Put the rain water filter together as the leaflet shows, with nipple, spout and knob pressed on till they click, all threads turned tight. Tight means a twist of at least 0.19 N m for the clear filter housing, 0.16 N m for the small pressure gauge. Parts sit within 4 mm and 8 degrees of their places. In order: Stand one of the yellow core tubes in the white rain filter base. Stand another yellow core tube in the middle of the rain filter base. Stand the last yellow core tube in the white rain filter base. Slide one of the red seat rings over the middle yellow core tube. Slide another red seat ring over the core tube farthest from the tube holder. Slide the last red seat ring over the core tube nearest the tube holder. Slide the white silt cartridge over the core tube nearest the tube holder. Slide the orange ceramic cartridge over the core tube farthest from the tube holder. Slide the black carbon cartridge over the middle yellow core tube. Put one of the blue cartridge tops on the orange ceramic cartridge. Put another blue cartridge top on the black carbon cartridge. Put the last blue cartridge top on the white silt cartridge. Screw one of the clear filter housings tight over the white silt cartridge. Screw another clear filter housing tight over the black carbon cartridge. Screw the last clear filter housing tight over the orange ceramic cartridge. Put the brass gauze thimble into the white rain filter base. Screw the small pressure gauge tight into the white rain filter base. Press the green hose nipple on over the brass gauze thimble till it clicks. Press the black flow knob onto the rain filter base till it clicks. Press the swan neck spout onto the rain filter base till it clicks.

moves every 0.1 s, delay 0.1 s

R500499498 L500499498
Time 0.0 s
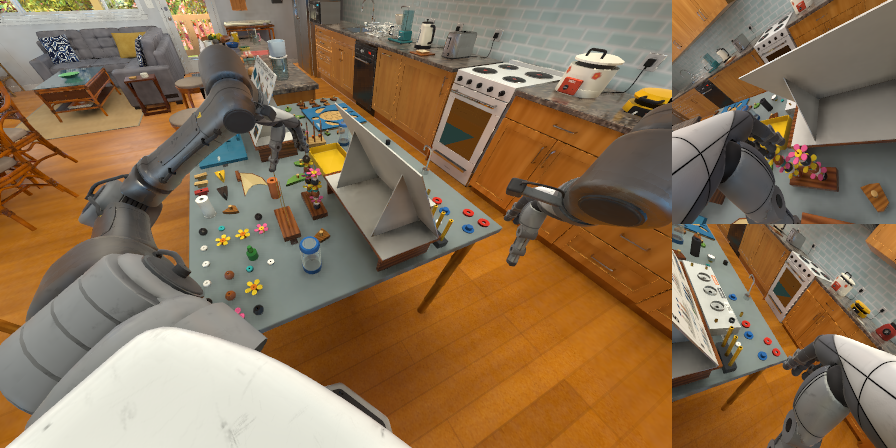C547 R587585323500600500553500585104t509490633i525612635m507613635r489613631e642544247 L469579387500600500447500415104t509510633i525388635m507387635r489387631e389579334 E532547

E490501
E465503
E433506
E406509
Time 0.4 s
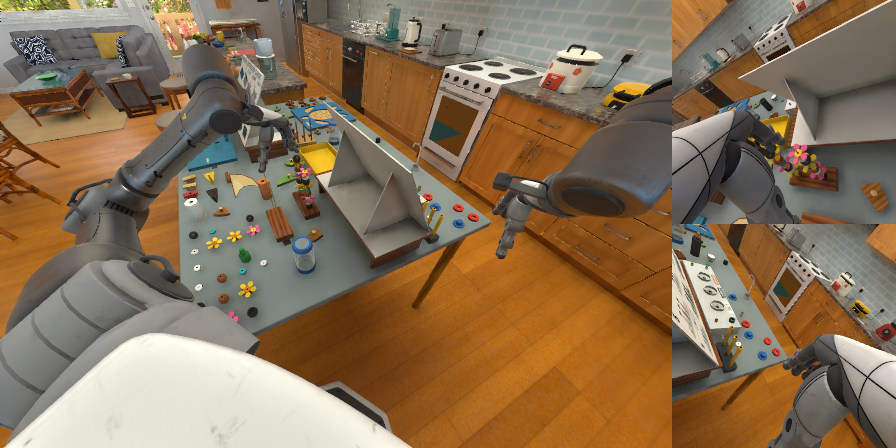C547 R580585330500600500546500589104t509490633i525612635m507613635r489613631e640544258 L457579384500600500453500412104t509510633i525388635m507387635r489387631e382579326 E528547

E396510
E407509
E436506
hold
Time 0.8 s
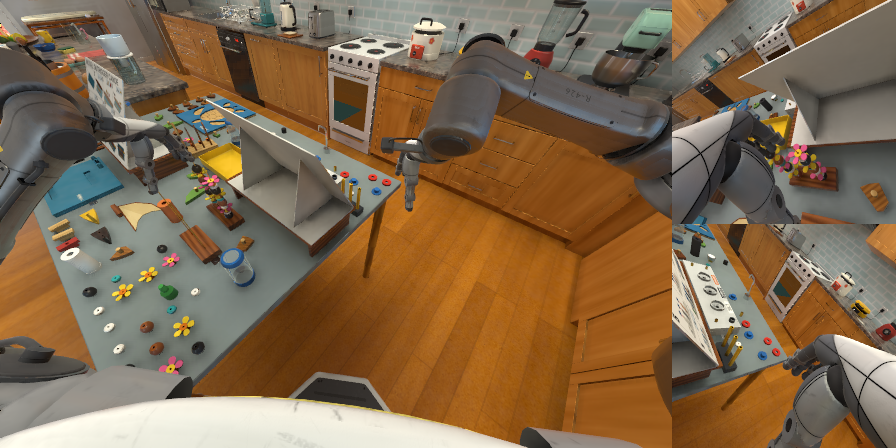C549 R534584354500600500507500600104t509490633i525612635m507613635r489613631e618543313 L400578355500600500493500400104t509510633i525388635m507387635r489387631e354578271 E504550

hold
hold
hold
hold
hold
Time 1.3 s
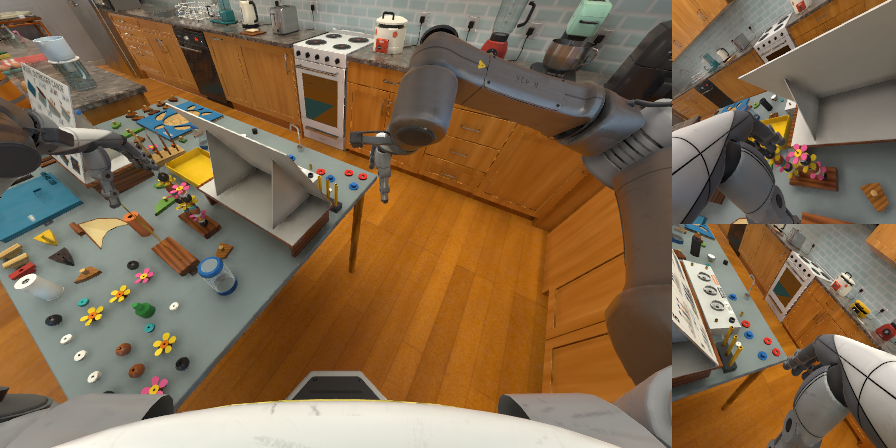C550 R525584357500600500499500600104t509490633i525612635m507613635r489613631e611543322 L390578347500600500500500400104t509510633i525388635m507387635r489387631e352578260 E500550

hold
B503497505
B510492517
B519485531
B528479543
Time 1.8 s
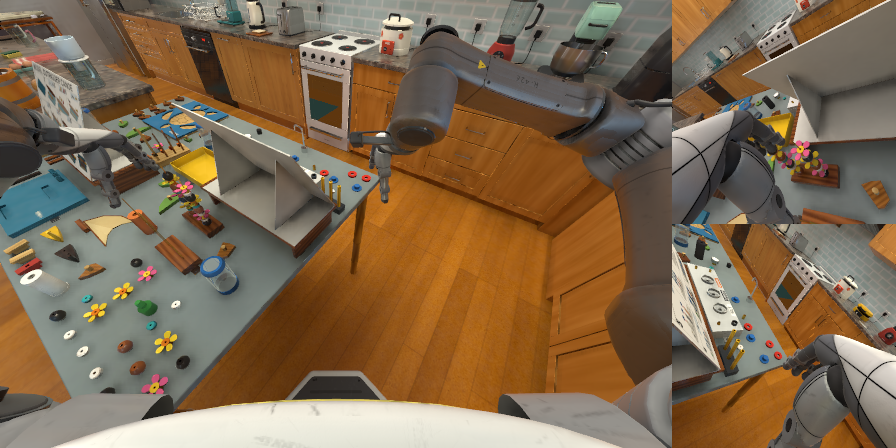C550 R525584357500600500499500600104t509490633i525612635m507613635r489613631e612543321 L391578347500600500500500400104t509510633i525388635m507387635r489387631e352578262 E500550

B535474554
L502499501 B541470564
B544468570
B547467574
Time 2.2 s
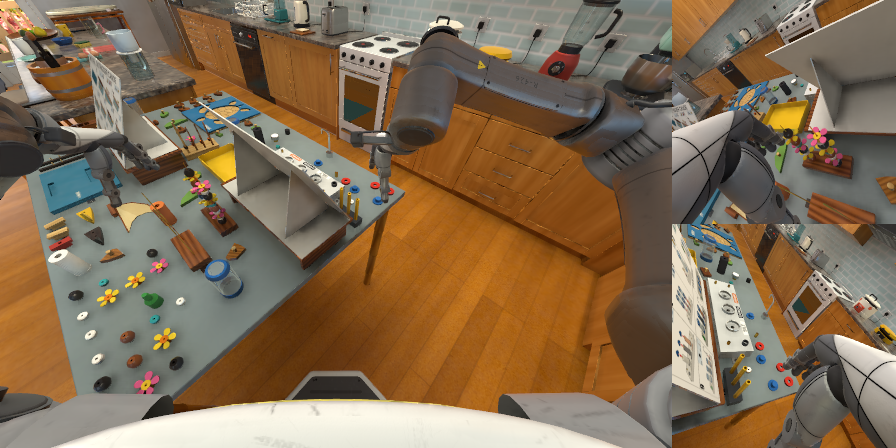C550 R525584357500600500499500600104t509490633i525612635m507613635r489613631e612543317 L391578347500600500500500400104t509510633i525388635m507387635r489387631e351578262 E500550

B548466575
R500499499 B547466574
B543469569
B539472562
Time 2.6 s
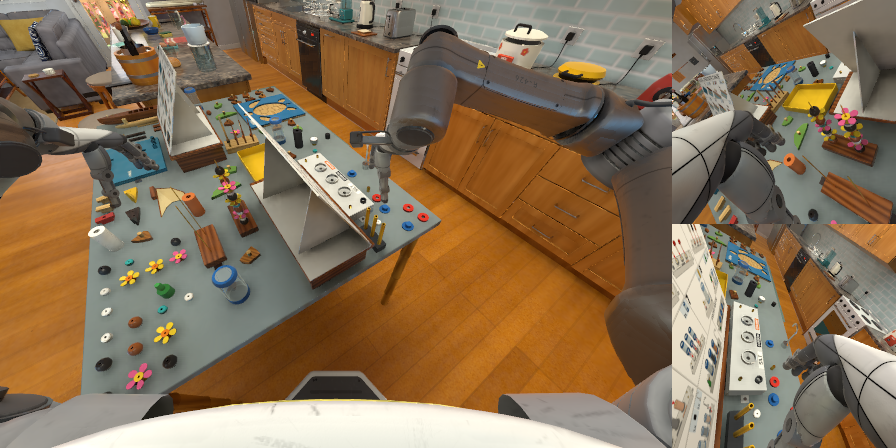C550 R524584357500600499499501600104t509490633i525612635m507613635r489613631e612543316 L390578347500600500500500400104t509510633i525388635m507387635r489387631e350578261 E500550

B533476552
B525481540
B517487528
B508493514
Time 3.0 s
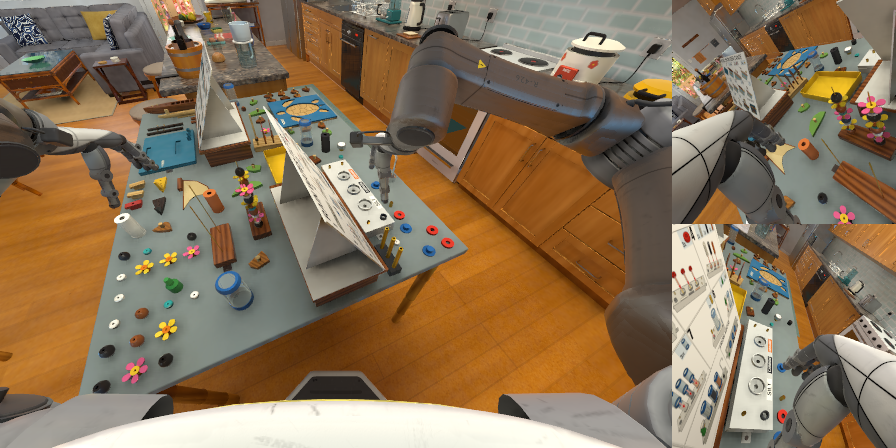C550 R524584356500600499499501600104t509490633i525612635m507613635r489613631e611543319 L390578346500600500500500400104t509510633i525388635m507387635r489387631e351578259 E500550

hold
hold
hold
hold
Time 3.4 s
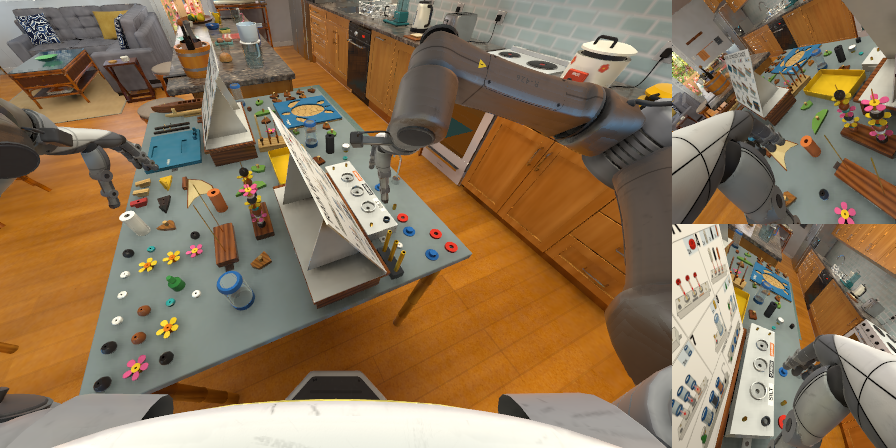C550 R525584357500600500499500600104t509490633i525612635m507613635r489613631e611543322 L391578346500600500500500400104t509510633i525388635m507387635r489387631e352578260 E500550

hold
hold
hold
hold
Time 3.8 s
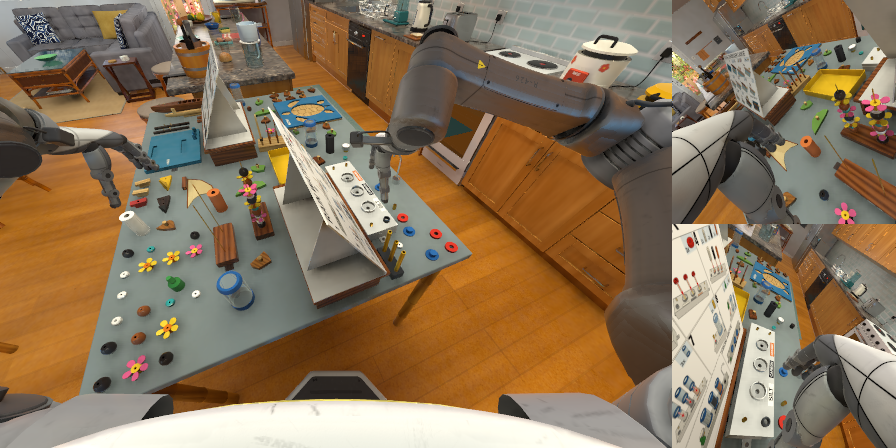C550 R525584357500600499499501600104t509490633i525612635m507613635r489613631e611543322 L391578347500600500500500400104t509510633i525388635m507387635r489387631e351578260 E500550

hold
hold
hold
Rr499486501
Rr499458493
